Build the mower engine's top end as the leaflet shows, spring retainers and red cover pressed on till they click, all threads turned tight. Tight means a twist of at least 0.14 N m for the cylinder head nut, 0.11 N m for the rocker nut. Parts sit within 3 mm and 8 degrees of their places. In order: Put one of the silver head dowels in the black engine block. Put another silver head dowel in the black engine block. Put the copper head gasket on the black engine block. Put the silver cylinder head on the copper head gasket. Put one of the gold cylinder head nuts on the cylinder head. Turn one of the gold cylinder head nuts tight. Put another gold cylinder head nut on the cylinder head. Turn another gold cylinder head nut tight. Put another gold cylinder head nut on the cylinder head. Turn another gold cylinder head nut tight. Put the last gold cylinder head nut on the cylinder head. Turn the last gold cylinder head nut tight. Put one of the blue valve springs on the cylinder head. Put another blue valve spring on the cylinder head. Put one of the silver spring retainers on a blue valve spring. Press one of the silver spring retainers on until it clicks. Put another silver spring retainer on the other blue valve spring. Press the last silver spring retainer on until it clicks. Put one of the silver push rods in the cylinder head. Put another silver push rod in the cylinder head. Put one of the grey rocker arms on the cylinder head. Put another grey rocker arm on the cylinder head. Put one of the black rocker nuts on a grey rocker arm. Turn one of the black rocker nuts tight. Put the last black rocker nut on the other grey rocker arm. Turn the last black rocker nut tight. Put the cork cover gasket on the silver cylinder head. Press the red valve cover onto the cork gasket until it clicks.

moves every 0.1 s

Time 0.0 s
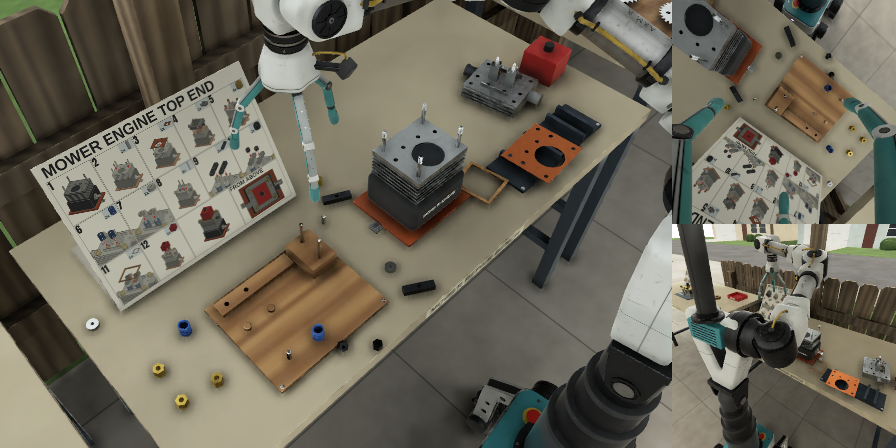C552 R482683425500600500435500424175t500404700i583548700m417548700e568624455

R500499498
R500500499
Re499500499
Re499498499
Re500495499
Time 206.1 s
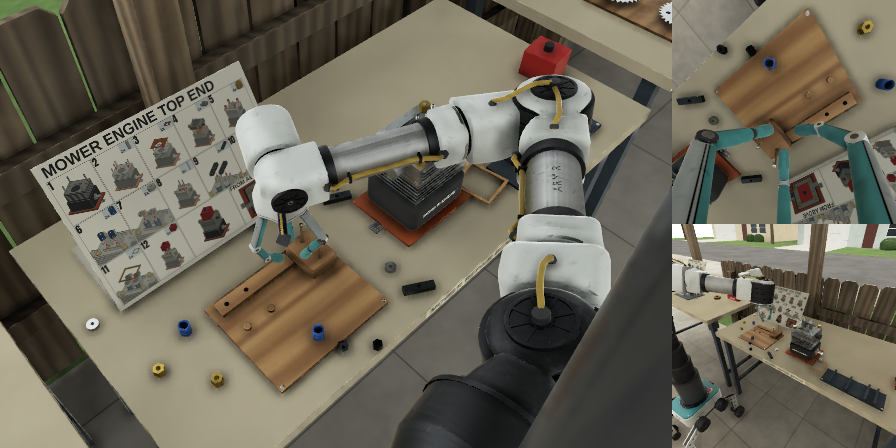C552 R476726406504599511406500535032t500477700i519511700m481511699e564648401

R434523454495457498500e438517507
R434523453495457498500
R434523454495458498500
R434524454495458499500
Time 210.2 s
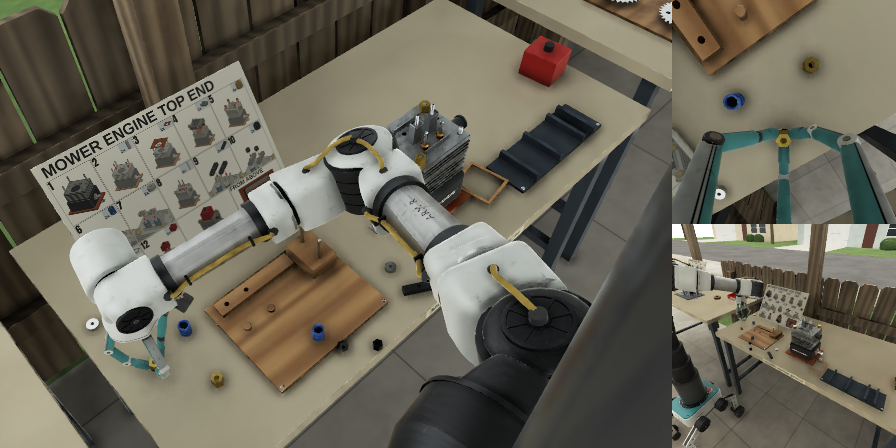C552 R421752369500600500466500406014t500486698i511507699m489506699e508662394

R502498500
R511493509500497500500i487492495m512493495
R522487519500494500500m513493495e525487513
R536480533500490500500t500510497m513492495
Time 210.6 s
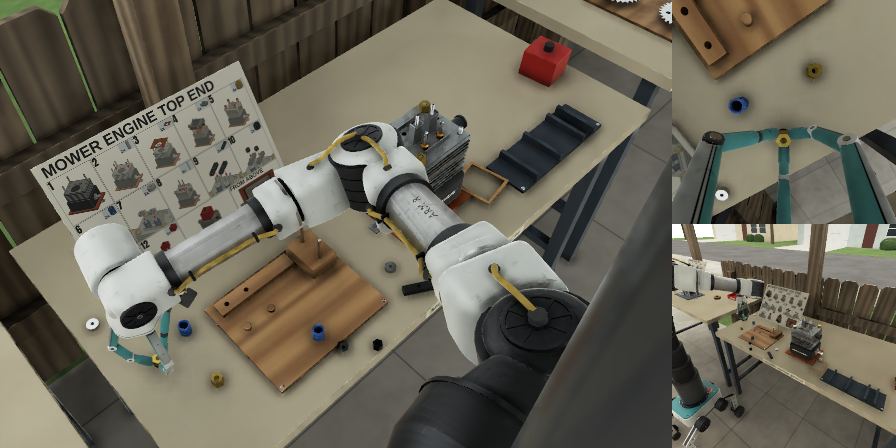C552 R424751371500600500468500405013t500486698i511506699m489506699e511661395

R546475541500487500500i486492494
R553472548500485500500
R556471550500484500500
R557470551500484499500
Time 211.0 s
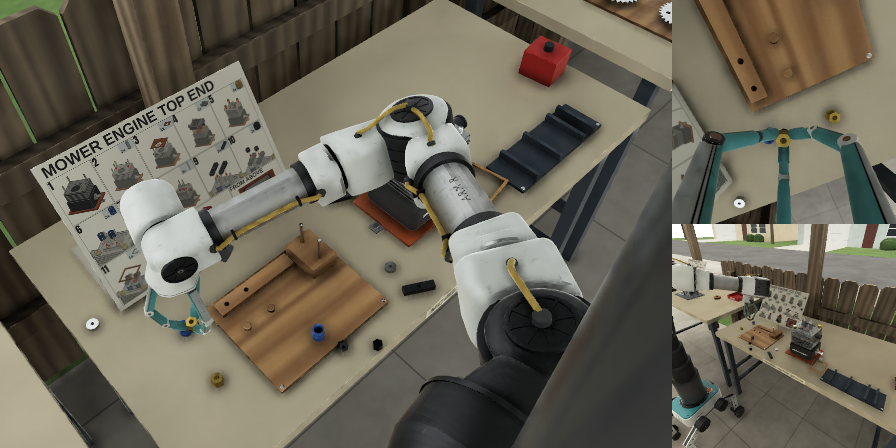C552 R438743385499600500483500402013t500486698i511507699m489506699e528654401

R556470550500484499500e559476508
R556470551500484499500e559474505
R556470550500484499500
R556470551500485500500
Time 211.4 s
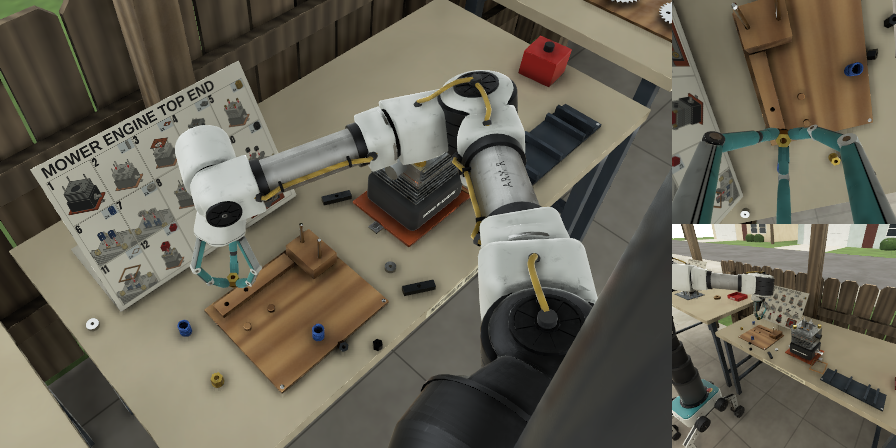C552 R456734402500600500500500400013t500486698i511507699m489506699e547647404

R556470550500485500500
R556470551500484500500
R556469551501484499500
R556469551501484499500m514492494
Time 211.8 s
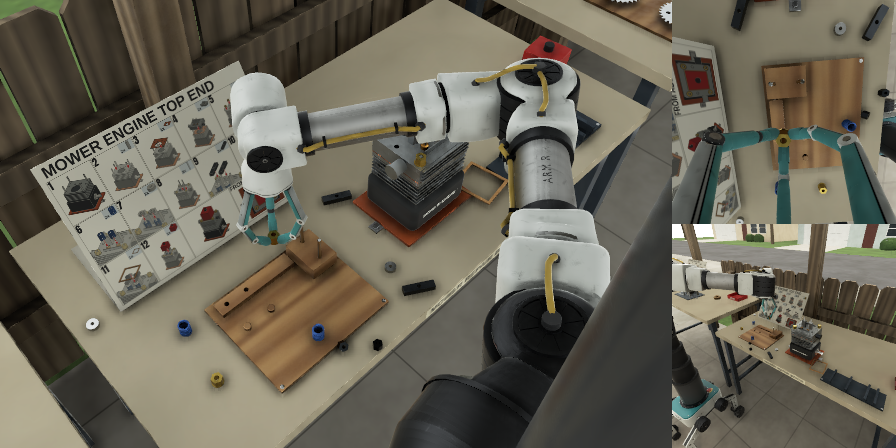C552 R473726418499600500517500401013t500486698i510507699m489506699e563641402

R556469550501484499500
R557470551500484499500
R556470550500484500500e533486489
R556470551500484500500
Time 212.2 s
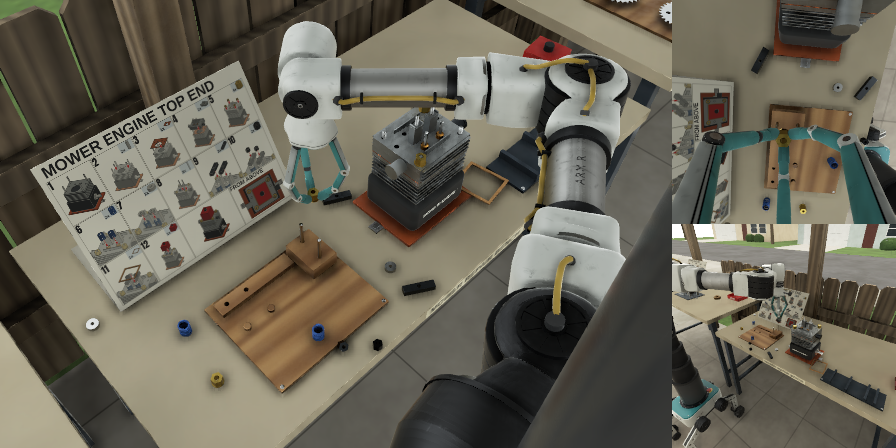C552 R490716435500600500533500406013t500486698i511507699m489506699e575638399

R556470550500484500500
R556469551501484499500
R556470550501485499500
R554473548501485499500
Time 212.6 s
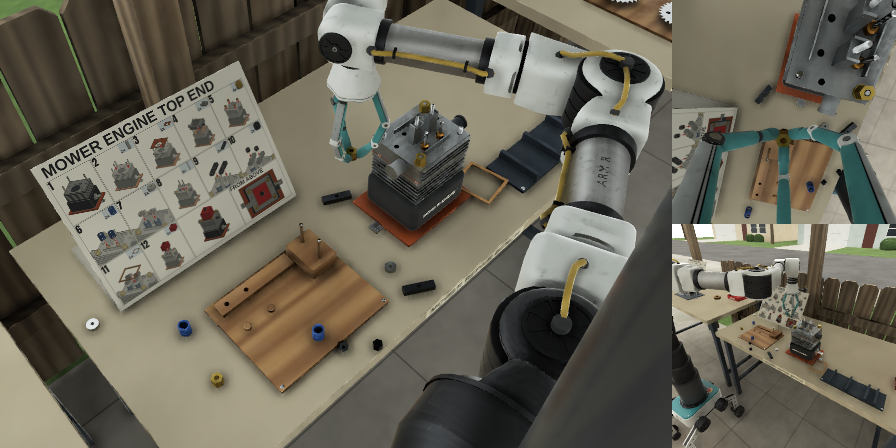C552 R507708451500600500549500413013t500486698i511507699m489506699e582635396

R549478543501486500500
R536492531501490500500
R523506519501494500500
R512510509501497499500
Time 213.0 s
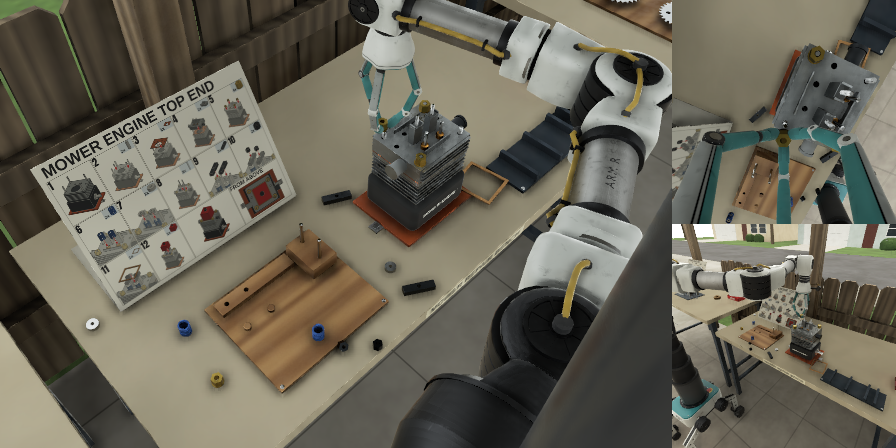C552 R520704463500600500559500419013t500486698i511507699m489506699e584634395

R505507503
hold
hold
hold
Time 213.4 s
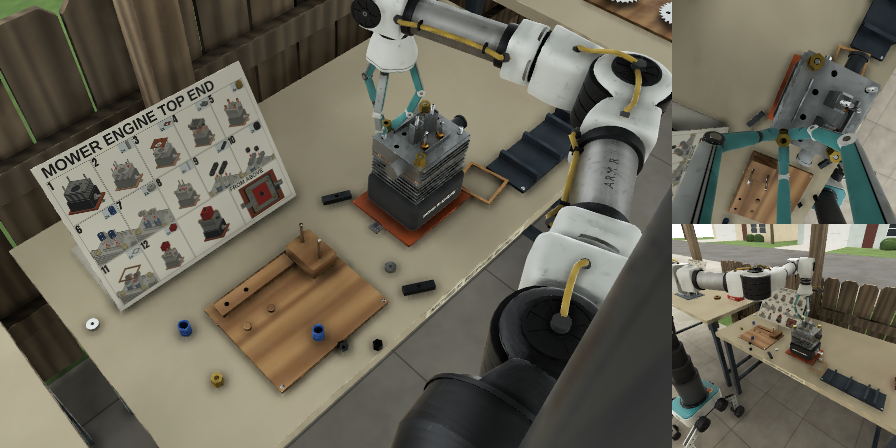C552 R521706464500600501560500420013t500486698i511507699m489506699e584635395

R500500498500500500500
R499501498
R499501498
hold
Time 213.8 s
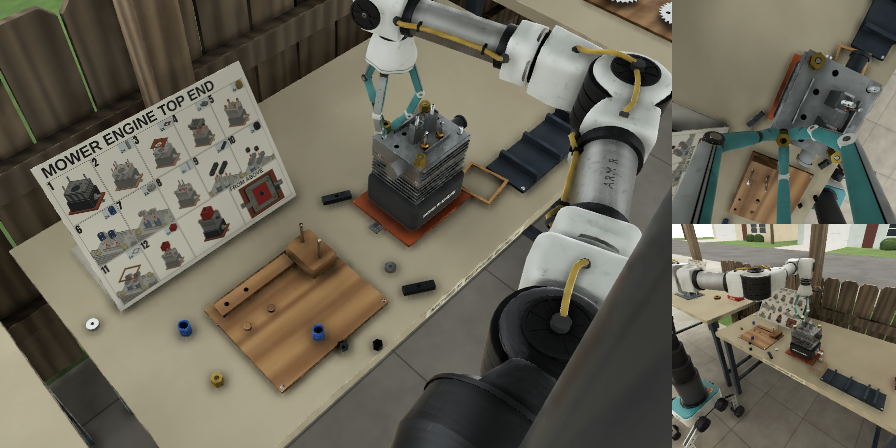C552 R521707464500600500560500420013t500486698i511507699m489506699e584635395

R500501498
R500503498
R500503498
hold
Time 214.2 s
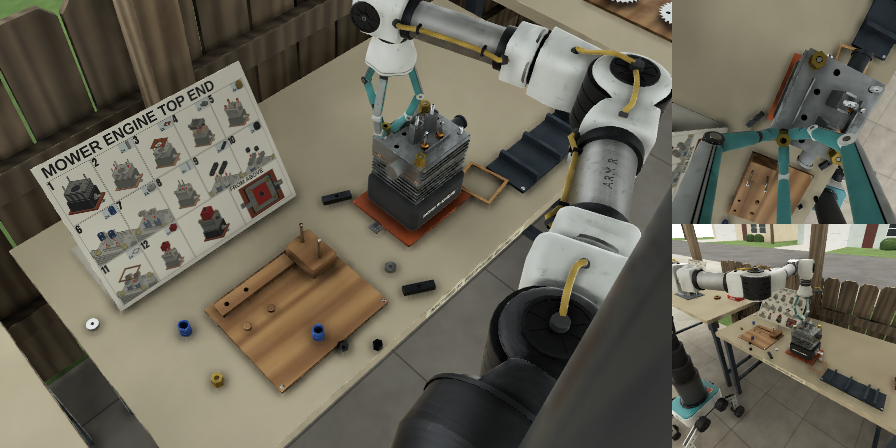C552 R521708464500600500560500420013t500486698i511506699m489506699e584635395

hold
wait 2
R500503498
R500507499500503499500
R498507499500519495500
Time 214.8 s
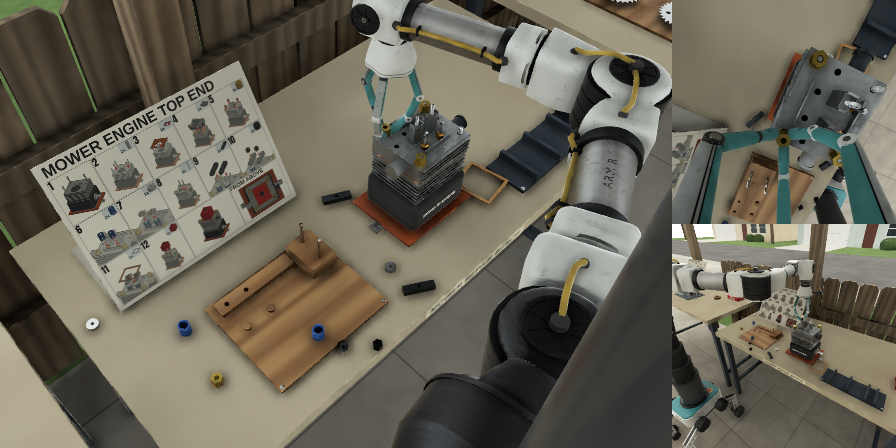C552 R521709464500600500560500420013t500486698i511506699m489506699e584635395

R496505499501538489500e476500511
R495502499503554484500
R495500499505562482500
R496500499508567486500
